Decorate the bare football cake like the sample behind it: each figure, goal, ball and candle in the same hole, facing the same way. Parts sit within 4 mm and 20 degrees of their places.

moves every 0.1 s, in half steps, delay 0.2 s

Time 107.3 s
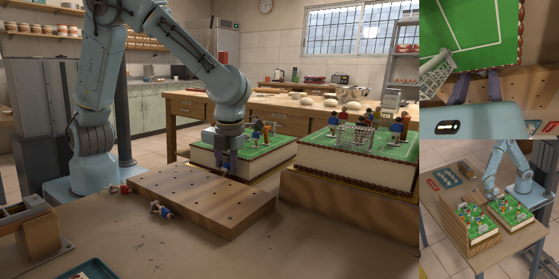C516 R514566409508599510576501435033e445468420

R493498506
hold
hold
R502500501503500499500
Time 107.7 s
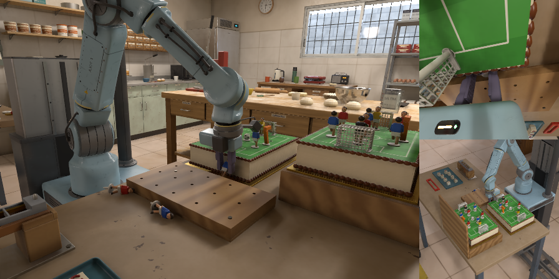C516 R513566410508599510576501435022e445468421

R502496501503500497500
R501492498507500494500
R500484500513500488500
R498476499519500484500e463498473
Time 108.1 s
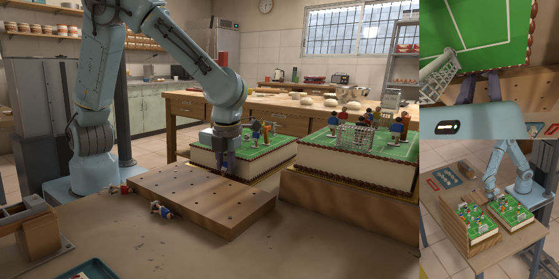C516 R513566410509599512576501435022e444468421

R498466499522500481500
R497458501525500480500
R497442507521500485500
R497428514512500490500
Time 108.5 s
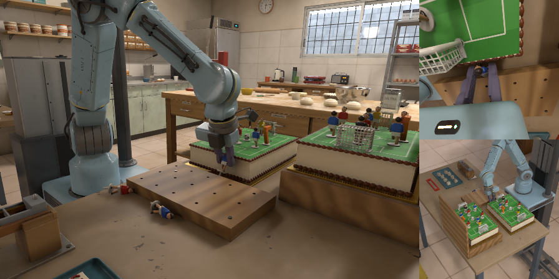C516 R513559410522594526576500435022e435467415

R495420519499500502500
R492418527491500512500
R490426541492500516500
R491434552499502515500
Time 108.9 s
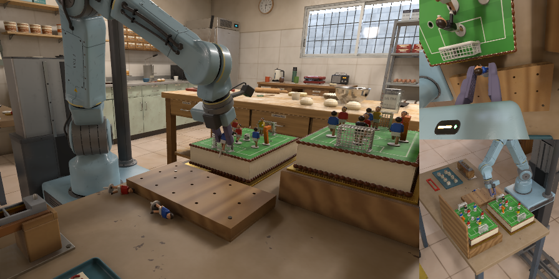C516 R512543413525591531576501435022e429462425

R494448566512506502500
R495464575524510488500
R497484569527512474500e463486541
R502500561527514468500
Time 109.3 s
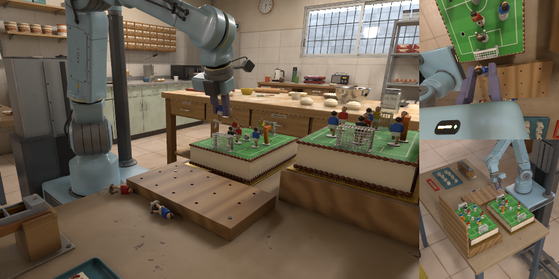C516 R510530426522592534574507433022e425458437

R504514551526514465500
R504530546521514467500
R503542542515514472500
R500548532510512478500
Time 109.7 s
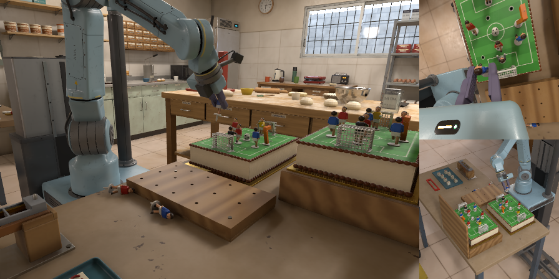C516 R511531439546576547568504427022e420456444

R499550525506508485500
R499540515503504493500
R500524506
R499510502
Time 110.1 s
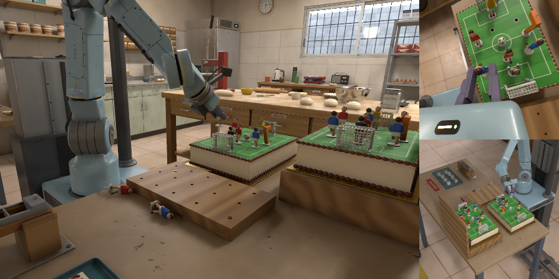C516 R511541446560565547562500422022e421456441

R500504500
hold
hold
hold
